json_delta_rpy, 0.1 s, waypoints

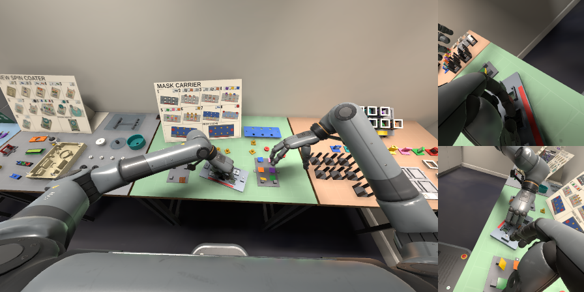R 425 -257 143, -36 5 -93, 20 98 -3, 96, tips 17 -13 122, 29 106 123, 6 107 125, -18 107 121. L 430 -8 19, 0 0 -100, 22 98 -1, 0, tips 17 -35 108, 25 -55 109, 6 -43 73, -13 -40 65. Base. Camera 126 2 618, 62 2 -78, 3 -100 0

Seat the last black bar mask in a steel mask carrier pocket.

{"right": {"position": {"x": 0.1, "y": 0.1, "z": -0.1}, "thumb": {"thumb_x": -0.1, "thumb_y": 0.1, "thumb_z": 0.0}, "ring": {"ring_x": 0.0, "ring_y": -0.1, "ring_z": 0.0}}, "left": {"position": {"x": 0.1, "y": 0.2, "z": -0.1}, "rotation": {"roll": -0.1, "pitch": -0.1, "yaw": -0.4}, "thumb": {"thumb_x": 0.1, "thumb_y": -0.1, "thumb_z": -0.1}, "index": {"index_x": 0.5, "index_y": -1.5, "index_z": -0.1}, "middle": {"middle_x": 0.0, "middle_y": -0.3, "middle_z": 1.5}, "ring": {"ring_x": -0.5, "ring_y": -0.1, "ring_z": 1.4}}}
